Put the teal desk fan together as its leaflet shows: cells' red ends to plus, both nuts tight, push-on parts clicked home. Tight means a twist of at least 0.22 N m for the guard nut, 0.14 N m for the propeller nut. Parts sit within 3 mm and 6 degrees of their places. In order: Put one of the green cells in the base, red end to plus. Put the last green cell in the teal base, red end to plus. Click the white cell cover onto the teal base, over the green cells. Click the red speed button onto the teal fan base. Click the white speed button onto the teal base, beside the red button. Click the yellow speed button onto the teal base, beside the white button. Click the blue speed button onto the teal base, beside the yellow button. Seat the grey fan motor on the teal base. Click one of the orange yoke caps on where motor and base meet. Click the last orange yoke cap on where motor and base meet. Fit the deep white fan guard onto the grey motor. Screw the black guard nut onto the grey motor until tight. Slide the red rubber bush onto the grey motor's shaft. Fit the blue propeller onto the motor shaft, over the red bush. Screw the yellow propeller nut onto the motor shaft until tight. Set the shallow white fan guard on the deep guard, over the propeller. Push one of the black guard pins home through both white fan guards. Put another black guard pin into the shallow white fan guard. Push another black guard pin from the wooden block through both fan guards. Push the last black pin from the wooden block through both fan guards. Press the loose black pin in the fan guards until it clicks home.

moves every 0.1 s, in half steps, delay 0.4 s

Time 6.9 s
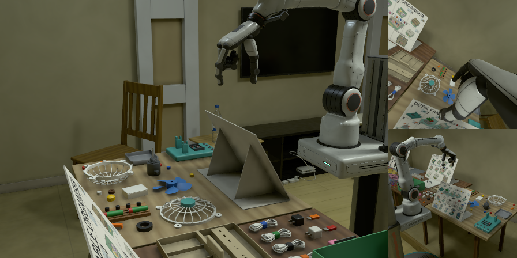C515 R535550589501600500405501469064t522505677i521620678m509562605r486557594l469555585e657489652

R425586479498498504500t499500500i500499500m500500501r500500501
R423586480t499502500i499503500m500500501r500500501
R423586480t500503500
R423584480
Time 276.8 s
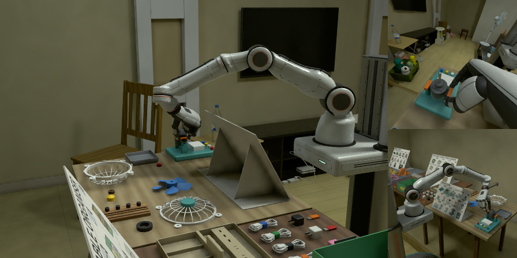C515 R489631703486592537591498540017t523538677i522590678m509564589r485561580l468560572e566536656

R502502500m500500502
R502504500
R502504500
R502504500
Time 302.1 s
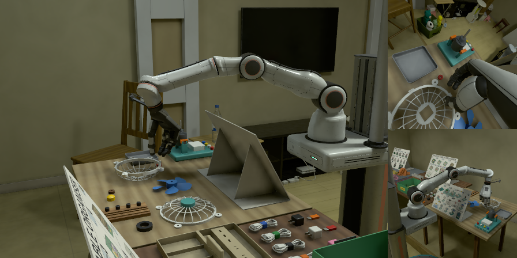C515 R461637665480596479566529569032t521540677i534593678m509593678r486557594l470556585e558544658

R502516500
R502506500
hold
hold
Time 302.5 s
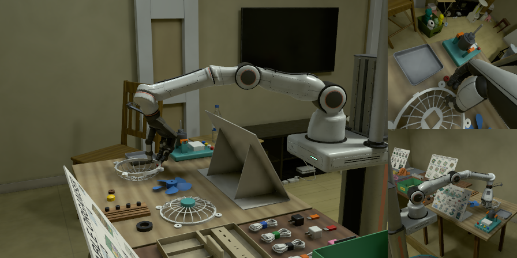C515 R458646668480596479566529569032t521540677i534593678m509593678r486557594l470556585e554554660

Rt500503500i500498500m500497500
Rt500505500i500496500m500494500
Rt500505500i500496500
Rt500505500i500495500m500494500
Rt500504500i500495500m500494500
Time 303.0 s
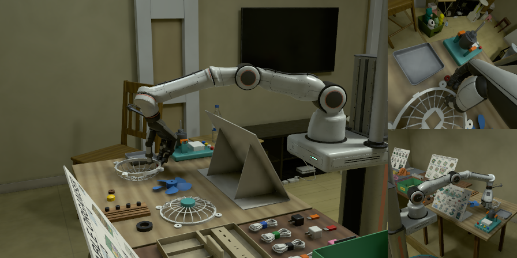C515 R458647668480596479566529569031t521541677i534592678m509593678r486557594l470556585e554554660

Rt500504500i500495500m500494500
Rt500504500i500495500m500494500
Rt500504500i500495500m500494500
Rt500505500i500495500m500494500
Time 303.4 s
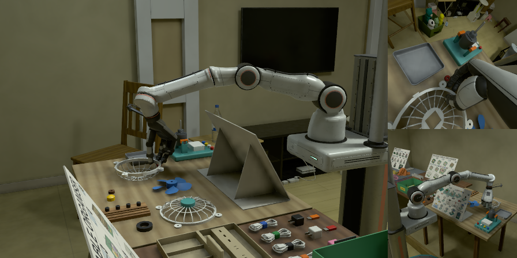C515 R458647668480596479566529569019t521546677i534587678m509586678r486557594l470556585e554554660

Rt500505500i500495500m500494500
Rt500505500i500495500m500498499
Rt500500499i500495500
Rt500506498i499498499m499495498r500500499l500500499
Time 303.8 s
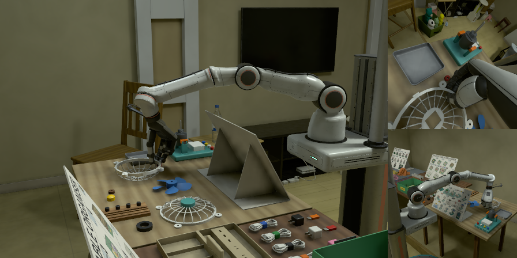C515 R458647668480596479566529569006t522552677i534580678m509577679r486557594l470556585e554554660

Rt501512496i499497498m499492497r500500496l500500496
Rt501515496i499497498m499492497l501500496
R502498500i499496498r500500496l501501496
Ri499494498r500500496l501501496
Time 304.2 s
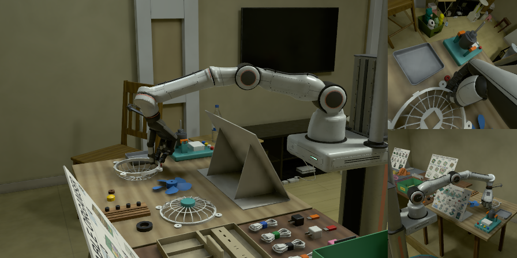C515 R458647668480596479566529569002t521553677i534576679m509576678r486557594l470556585e554554660

Rt500510497i499495498m500494497r499500496
Rr499501496l500501497
R502496500r500501496l500501497
R502488500r500501496l500501497
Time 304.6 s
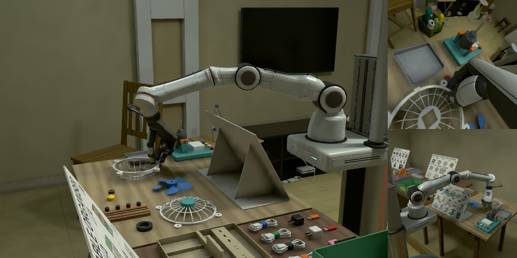C515 R458647668480596479566529569000t522555677i534577678m509575678r486557589l470556580e554555660

R504476502
R509458511r499501497l500501497
R517438519498500500500
R522416528t501512496r500502498l500501498
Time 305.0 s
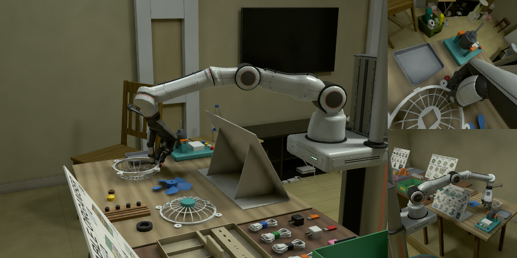C515 R458647668480596479566529569000t522555677i534577678m510575678r486558584l470558576e554555660

R526402532t501513495i498495498
R530396534t501515495i498494498m499493497r500502499
R531392536
R531392540500500500500
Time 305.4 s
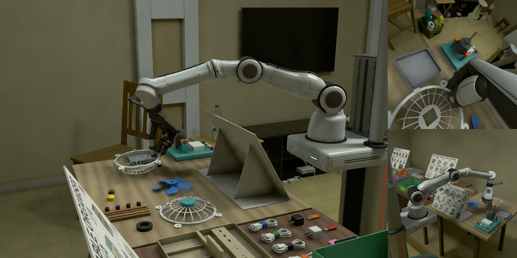C515 R460637671480595478566530569000t522554677i534577678m510575678r486559581l469559573e556548661

R533398541
R540406553498502500500
R548420564
R556440578
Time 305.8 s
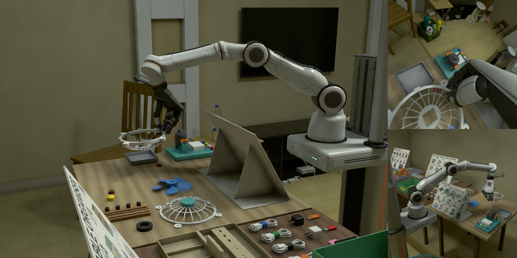C515 R465614679479595478566530569000t522555676i533577678m509574678r486561580l469559572e563533665

R564458585
R568476591498502500500
R569490593
R569504595
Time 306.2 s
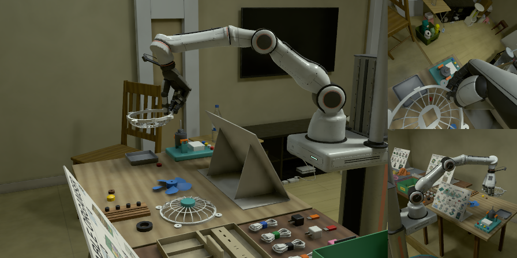C515 R474596691478595477566532568000t522555676i533577678m509574678r486561580l469559572e572521670

R566516589500500500500
R562538583
R555556572500502500500
R537568547
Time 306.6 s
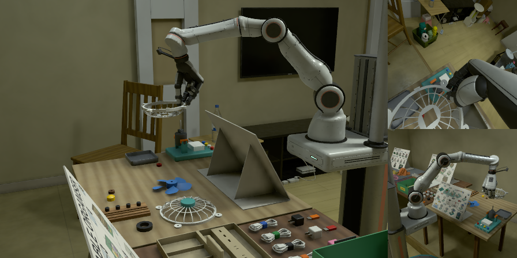C515 R488592711477594476566533567000t522555676i533577678m509574678r486561580l469559572e584510676

R518570523t500515495
R508556507
R504534500
R502512498
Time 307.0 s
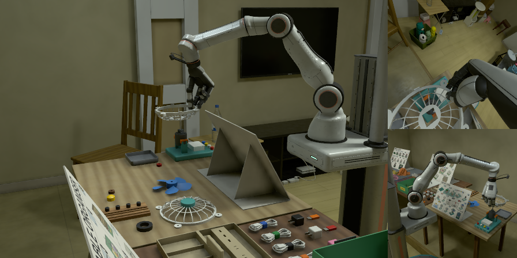C515 R500601728476594475566535567000t522555676i533577678m509574678r486561580l469559572e591506682

hold
hold
R502498498500500502500
hold
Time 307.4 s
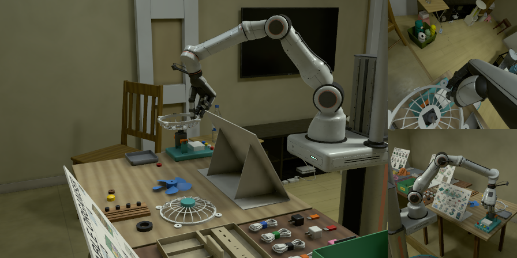C515 R501612730477594475567534566000t522555676i533577678m509574678r486561580l469559572e589507684

hold
R504496500
hold
hold
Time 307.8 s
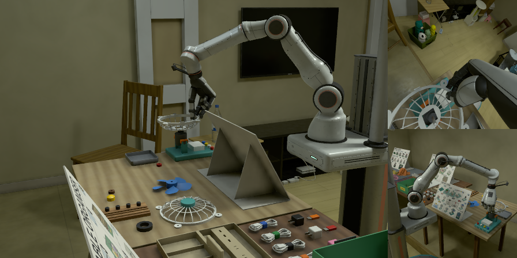C515 R501613730476594475566534567000t522555676i533577678m509574678r486561580l469559572e589507684

hold
R502498498500498500500
R502500498500494502500t499515495
R502500498502492502500
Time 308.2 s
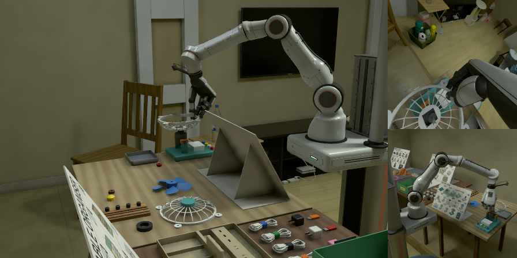C515 R501612730476594475566534567000t522555676i533577678m509574678r486561580l469559572e590507684

R502498500502492502500
R502498500500490502500
R502498500500490502500
R504500498502492502500
R504500498502492502500
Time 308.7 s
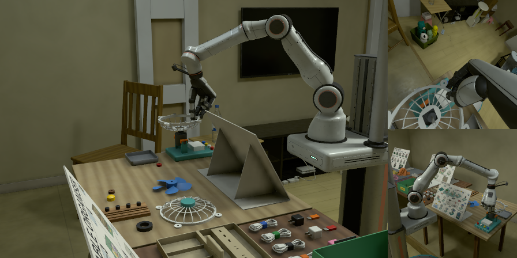C515 R501613730477594475564534569000t521555676i533577678m509574678r486561580l469559572e590507684

R502504498
R502506500500496500500
R502506498
hold
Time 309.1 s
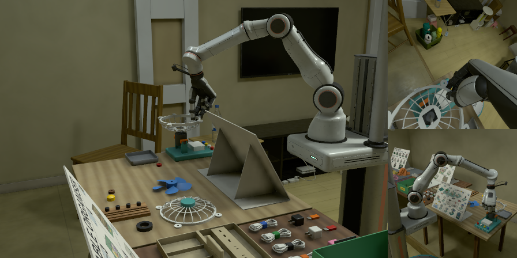C515 R501613730477594474558534574000t521555676i533577678m509574678r486561580l469559572e591506683

hold
hold
hold
R502500500
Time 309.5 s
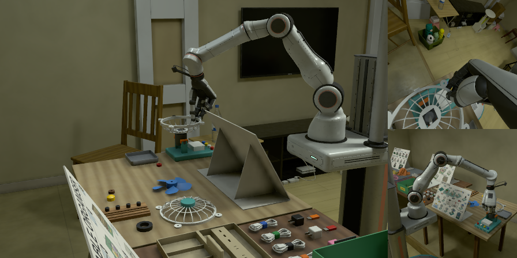C515 R501615730479594474556534576000t521555676i533577678m509574678r486561580l469559572e591506683

R502504502500502500500
R500508502
R500506500498502500500
R502502500
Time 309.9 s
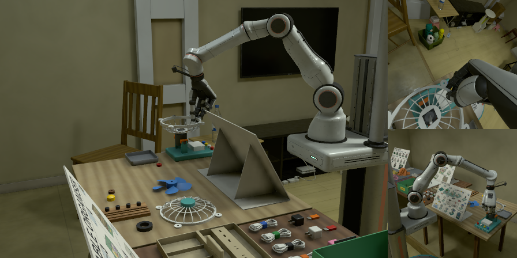C515 R501615730478594474556534576000t521555676i533577678m509574678r486561580l469559572e591506683

hold
hold
hold
hold
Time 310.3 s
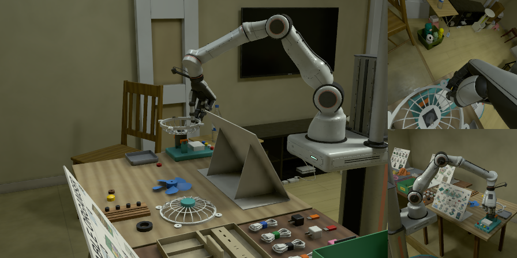C515 R501616730479594474557534575000t521555676i533577678m509574678r486561580l469559572e590507684

R500500500500498500500
R500504500500496500500
R502506500
R504506498
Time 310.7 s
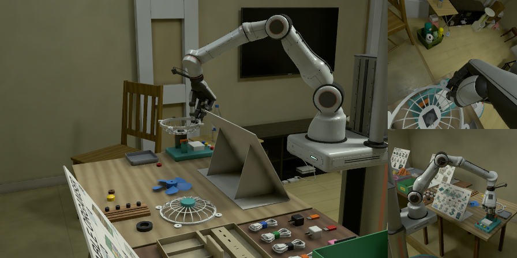C515 R501617731479594473557534575000t521555676i533577678m509574678r486561580l469559572e590507684

R502504498
R502502498
R502500500
hold
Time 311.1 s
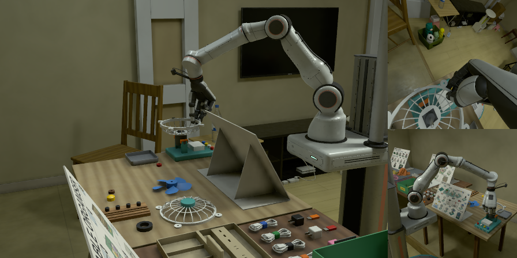C515 R501618731479594473556534576000t521555676i533577678m509574678r486561580l469559572e590507684

hold
hold
R502494498
R502492498
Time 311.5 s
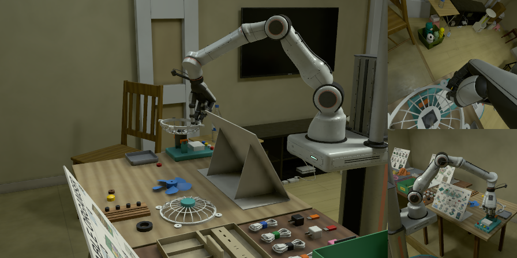C515 R501619731479594473556534576000t521555676i533576678m509575678r486561580l469559572e589507684

R502490500
R502490502
hold
hold
hold
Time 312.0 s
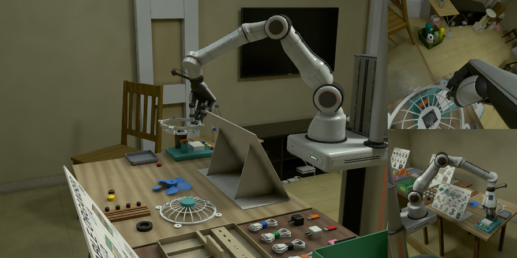C515 R501618731479594473556534576000t521555676i533576678m509575678r486561580l469559572e590507684

hold
hold
R502496498502502500500
R502496498502502498500
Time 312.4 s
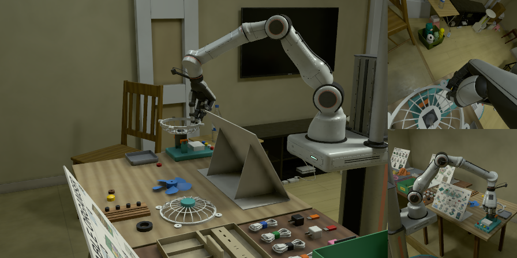C515 R501617731479594473556534576000t521555676i533576678m509575678r486561580l469559572e590507684

R502496498502500496500
R502498498502500496500
hold
R502500498
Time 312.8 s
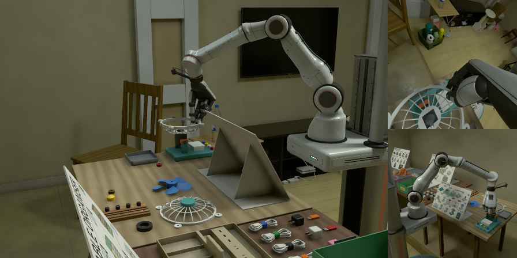C515 R501617731479594474556533576000t521555676i533576678m509575678r486561580l469559572e590507684

R502502500
R502504500
R502504500
hold
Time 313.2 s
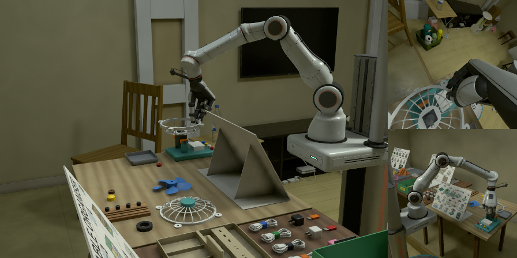C515 R501617731482595475558531576000t521555676i533576678m509575678r486561580l469559572e588508684

hold
R502498498
hold
hold
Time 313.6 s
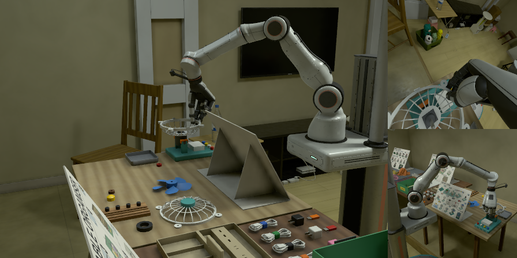C515 R501618731482595475557531576000t521555676i533576678m509575678r486561580l469559572e588508684

hold
Rt499507498i500497499m499496498
Rt499500500i500499500m500499500
Rt500499500i500501500m500501500
Rt500499500i500502500m500502500
Rt500499500i500503500m500503500
Rt500498500i500503500m500503500
Rt500492499i500508500m500511499r500500504l501498504
Rt500487499i500513500m500515499r500499506l500498504
Rt500490500m500513500r500495507l501497508
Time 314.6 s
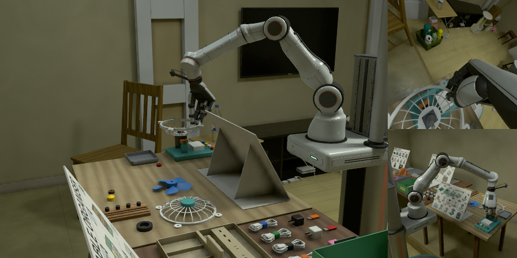C515 R501618731481595475557531576004t521552677i533579678m509577679r486561580l469559572e588508684

Rr500498507l500499505
Rr500501505l501500504
Rr500501505l501500502
Rl501500502
